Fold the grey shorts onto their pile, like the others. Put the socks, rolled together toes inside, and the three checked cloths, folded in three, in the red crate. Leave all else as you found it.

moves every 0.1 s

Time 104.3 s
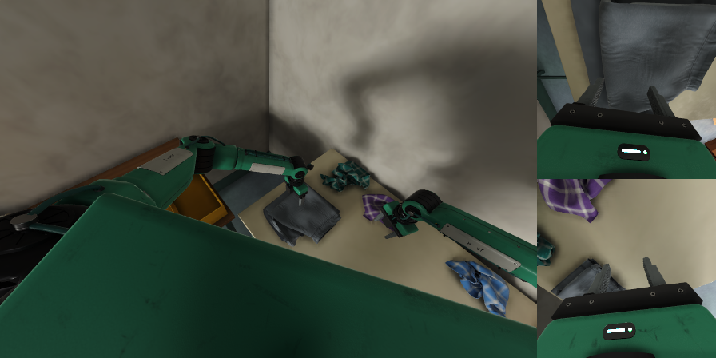C557 R611681304500600500525500403060e651593228 L532704351508599488553486416082e444612341 E517557

L493506506499490500500
L493511507500496500497e502502498
L494511506500499500497
L496507504
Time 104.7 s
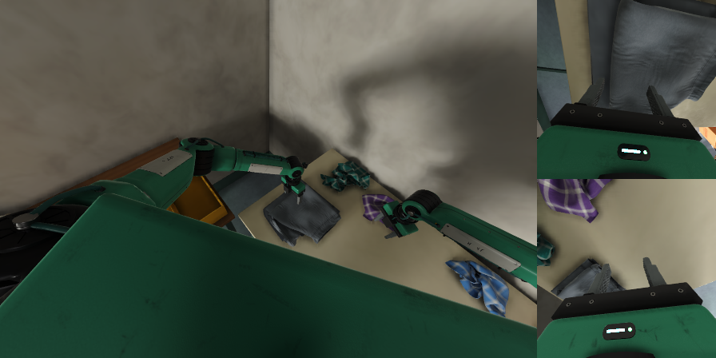C557 R611681304500600500525500403060e651593228 L530708354509599488561485422079e444613340 E517557

L497504501
hold
hold
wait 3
L499502499
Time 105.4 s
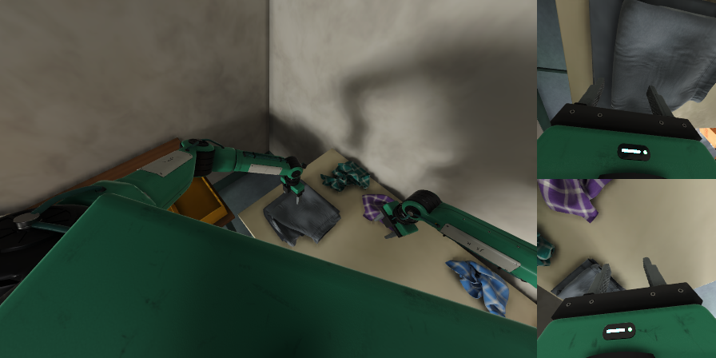C557 R611681304500600500525500403060e651593228 L529709355509599488561485422079e444614340 E517557

L499505499
L499510498
L500513498
L500515498
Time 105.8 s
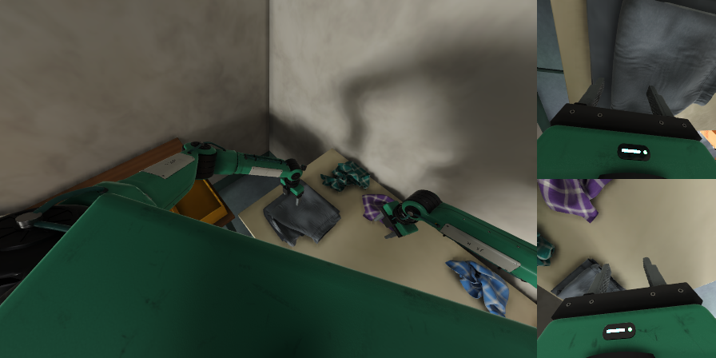C557 R611681304500600500525500403060e651593228 L530713354509599488561485422079e445616338 E517557

L500515498
L499512499
L499507499
hold
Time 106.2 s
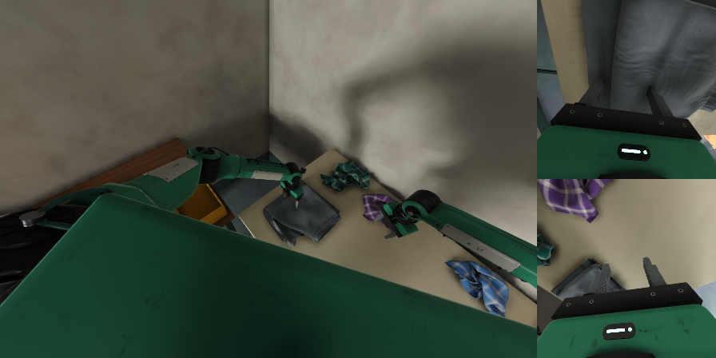C557 R611681304500600500525500403060e651593228 L530718355509599488561485422079e447618336 E517557

hold
L499502499
hold
L499501498500500499491
L500501497
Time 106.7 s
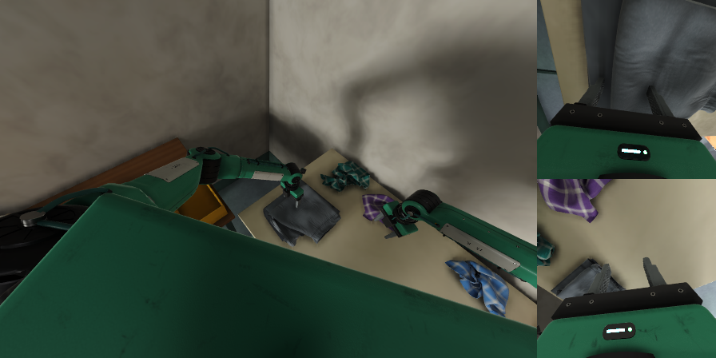C557 R611681304500600500525500403060e651593228 L530719355509599489561486422078e447619336 E517557

L501501496499501500482
L502500494499501500500
L503500494500500500489
L502500494
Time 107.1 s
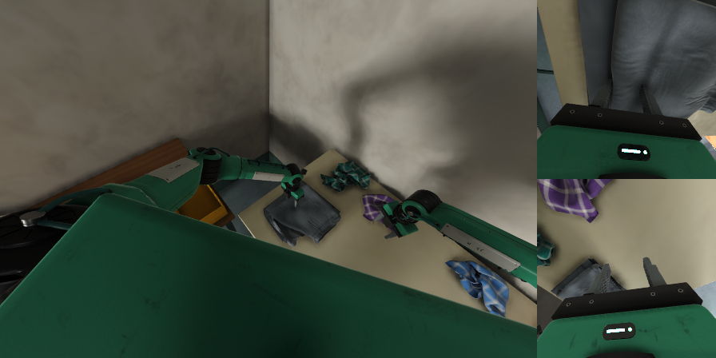C557 R611681304500600500525500403060e651593228 L531719353509599489561486422051e448619336 E517557

L501500496500500499490
L501500496
L500500496500500500490
L501500496
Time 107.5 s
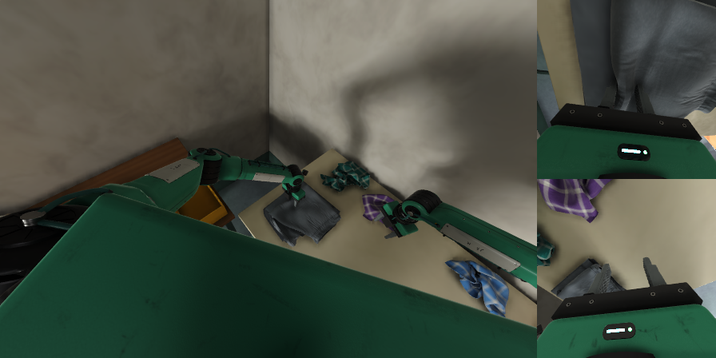C557 R611681304500600500525500403060e651593228 L532719352509599489560485422032e448619336 E517557

L501501496500500500490
L501501495500500500490
L500501496500500500490
L501501495500500500490
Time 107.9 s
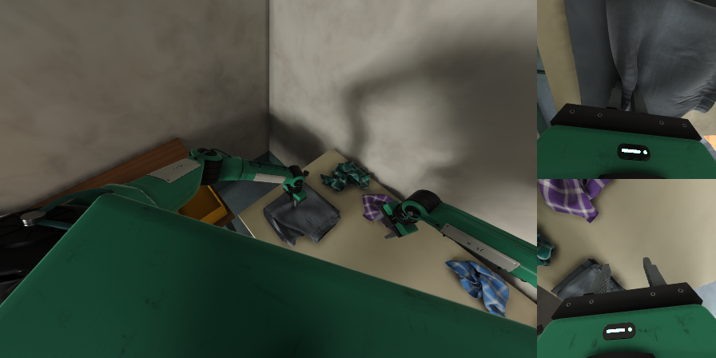C557 R611681304500600500525500403060e651593228 L533718350509599488560485422016e449619336 E517557

L501502496500500500492
L501501495500500500492
L501502495500500500493
L500502496500500501495
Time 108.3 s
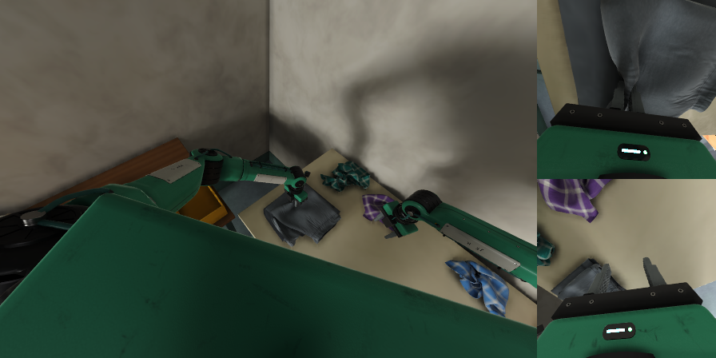C557 R611681304500600500525500403060e652593228 L534718349510599489560485422009e449619336 E517557

hold
L499503498
hold
hold
L499501498
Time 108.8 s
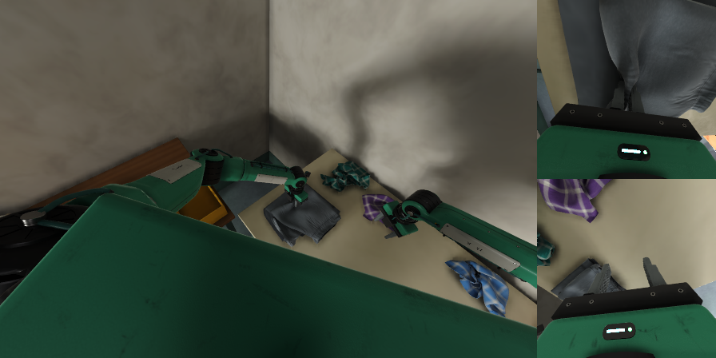C557 R611681304500600500525500403060e651593228 L534718349509599489561486422009e450619335 E517557

L499499499
L498496500
L498493501e499495504
L497493503499500499500e498495504
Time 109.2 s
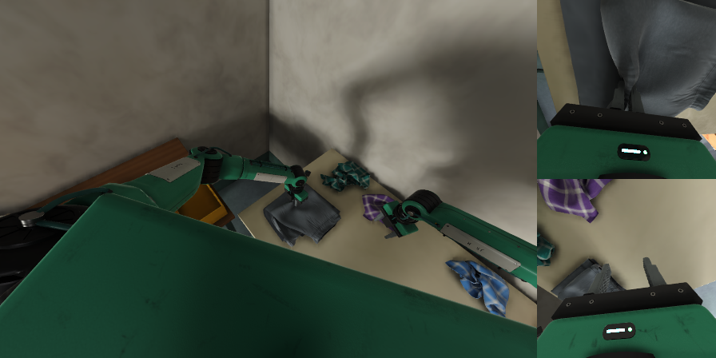C557 R611681304500600500525500403060e651593228 L534716349509599488561485422008e449618336 E517557

L496494505498500498500e497497502
L496496506498499497500
L496497507497499497500
L495498508497499497500
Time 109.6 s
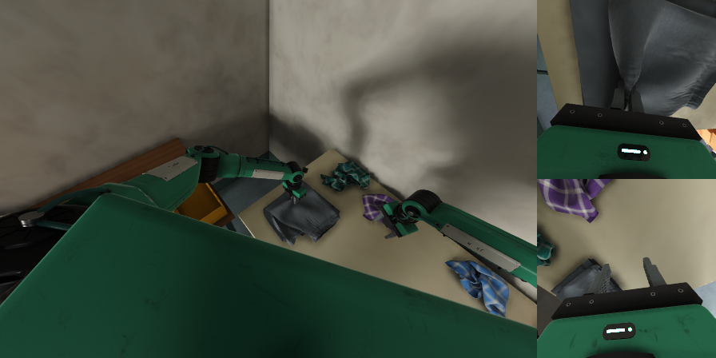C557 R611681304500600500525500403060e651593228 L533715352513598484561480423008e447618337 E517557

L495498509497499497500
L495499510497499498500
L495498512497499498500
L495498511497499497500
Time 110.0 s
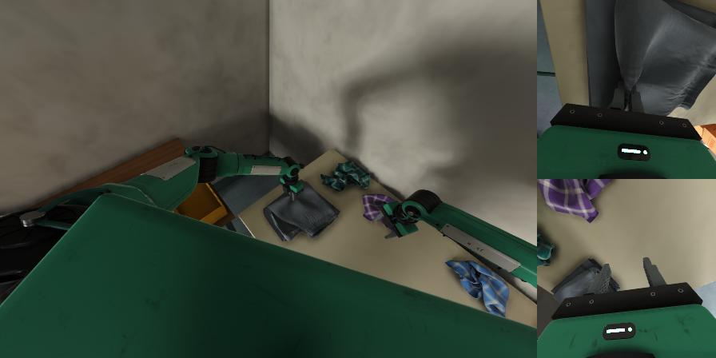C557 R611681304500600500525500403060e651593228 L531714357516597480561474425008e446618337 E517557

L494499510
L495499507498500499500
L497499504499500499500
L499499502
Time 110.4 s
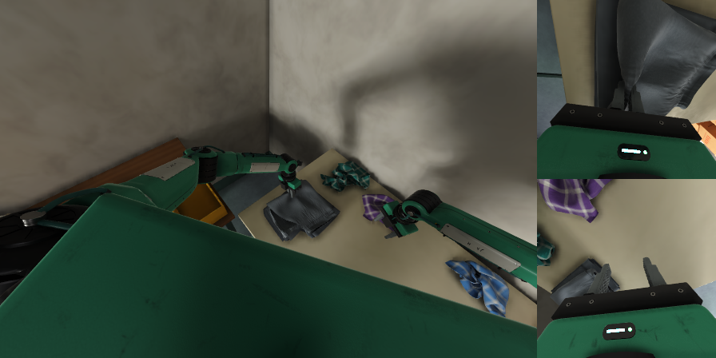C557 R611681304500600500525500403060e651593228 L530715360518596477561471426008e446618336 E517557

hold
hold
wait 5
L499499497
L500500496500500500507
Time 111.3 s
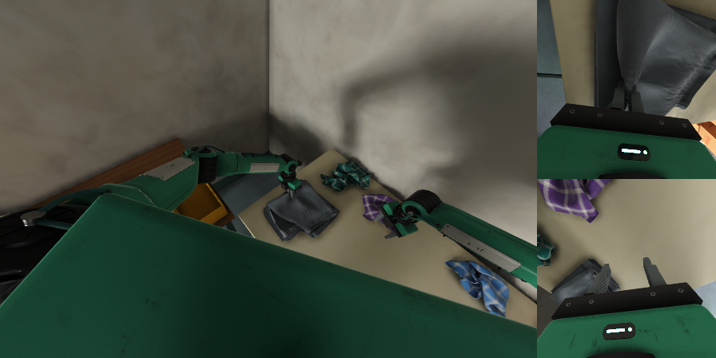C557 R611681304500600500525500403060e651593228 L530715359518596478561471426008e445618336 E517557

L500501497501500501500
L499501498503500502529
L497501501504500503500
L494501505505500504526
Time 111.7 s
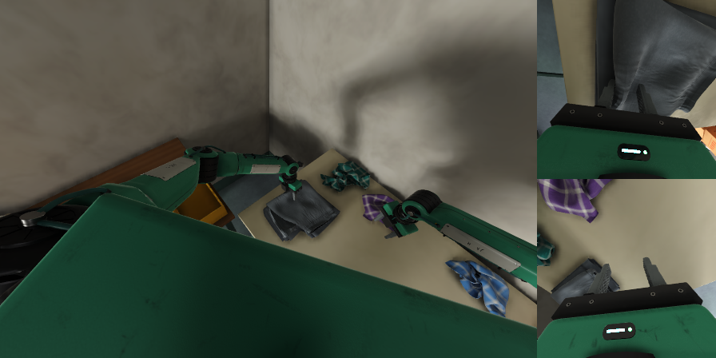C557 R611681304500600500525500403060e651593228 L530715359516597481562475425040e446618336 E517557

L491500509505500504500
L489500512505500504510
L489500512504500503500
L491499508502500502500
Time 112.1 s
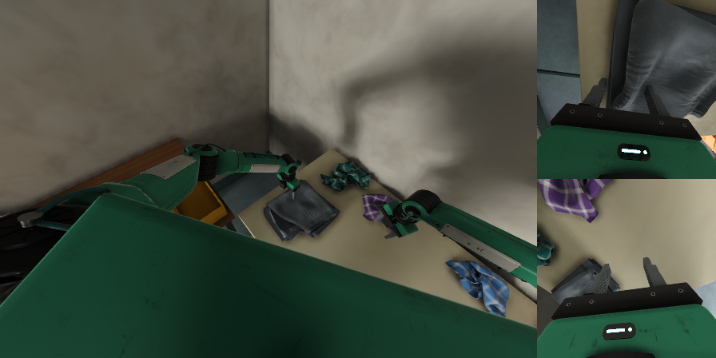C557 R611681304500600500525500403060e651593227 L526716365510599488563484424071e446617337 E517557

L494499504
hold
hold
hold
L499494500e501495504
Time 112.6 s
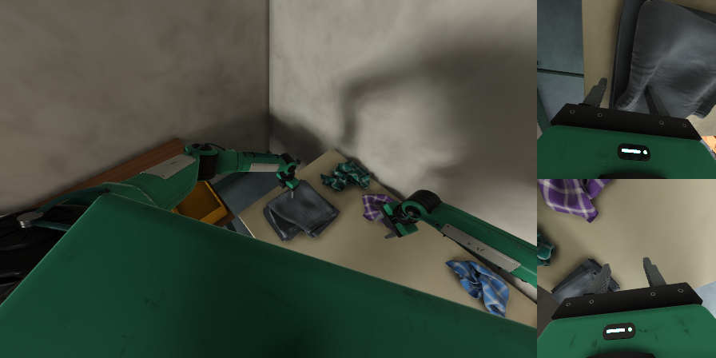C557 R611681304500600500525500403060e651593228 L525716365509599488563485424071e446616338 E517557

L498488500
L496477501
L495468501
L493462499501500501500
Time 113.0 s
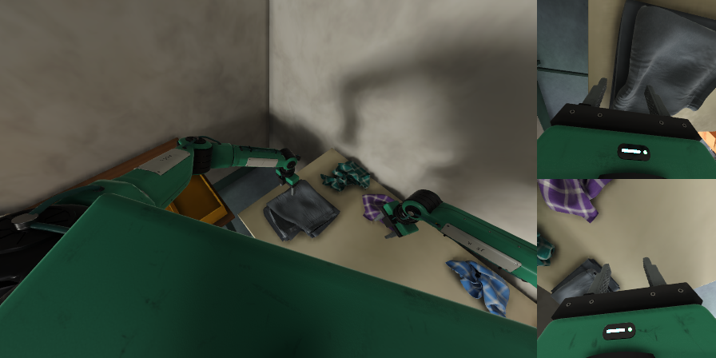C557 R611681304500600500525500403060e651593227 L524707366509599489563485424071e441611341 E517557

L492460496502501502500
L489460493503501502500e482477511
L486460489503501502500
L482461485503501503500
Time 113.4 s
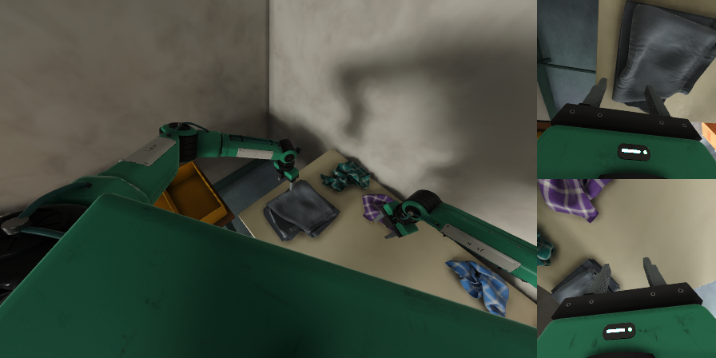C557 R611681304500600500525500403060e651593227 L520690363507600493562490422071e432602346 E517557

L479462482502501503500
L475464479502501503500
L473465476503501503500
L474470475503501502500e475483501
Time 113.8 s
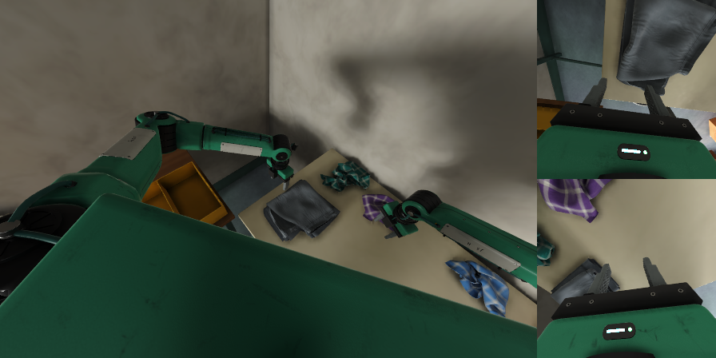C557 R611681304500600500525500403060e651593227 L512676356503600497562496421071e420594348 E517557

L477475477502500502500e479486500
L482483482501500502500e486490500
L489490488
L494496494
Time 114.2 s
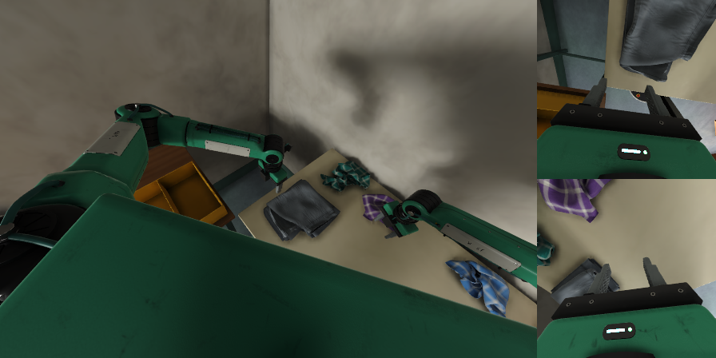C557 R611681304500600500525500403060e652593228 L503666347500600500561500421071e413589348 E517557

hold
L499499499
hold
hold
hold
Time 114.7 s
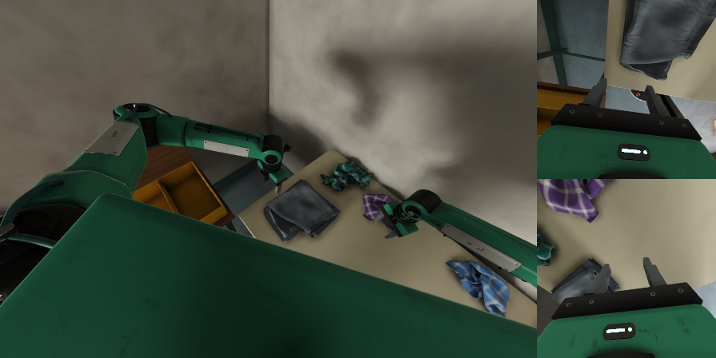C557 R611681304500600500525500403060e652593228 L502666347500600500561500421071e412589348 E517557

B500498498
B498492492
B496484484
B493476475
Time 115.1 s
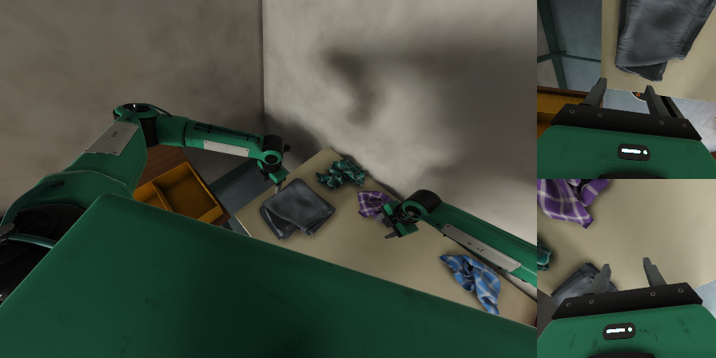C558 R612681304501600499525499403060e652593228 L503666346501600500561499421071e412589347 E517557

B491468467
B489460459
B487453453
B485448446
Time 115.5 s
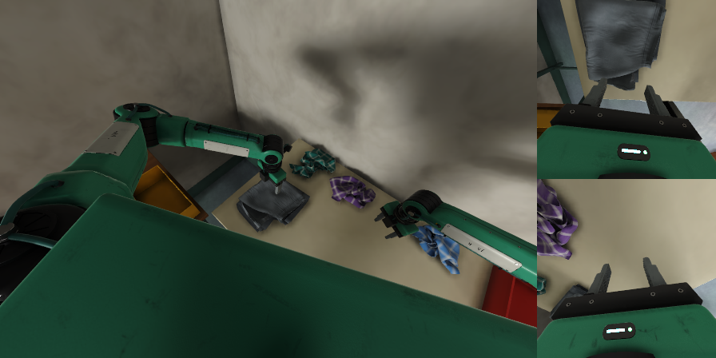C558 R611681304500600499525499403060e649593231 L503666346500600500561500421071e408589347 E517557

B483443441
B482439436
B481436433
B480434431
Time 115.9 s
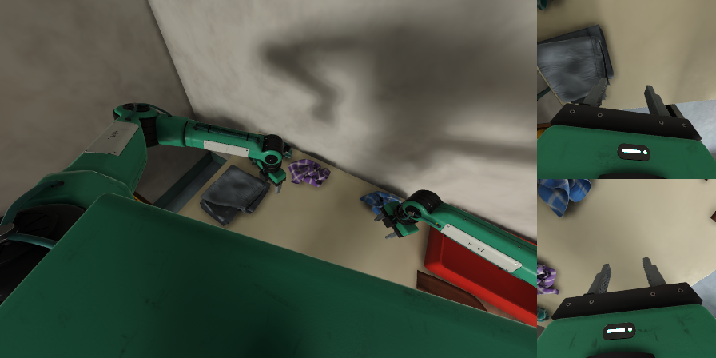C558 R611681304500600499525499403060e652593227 L502666346500600500561500421071e412589347 E517557

B479432430
B479432430
B479434431
B480436433
